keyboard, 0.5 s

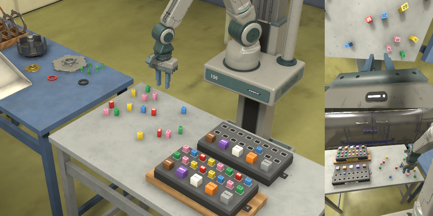R 3 1021 1661, 0 100 -1, -85 0 53, 29. Camera 1107, 0 57 82, 100 0 0

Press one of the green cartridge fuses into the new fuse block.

> a57 f20 w67 q1
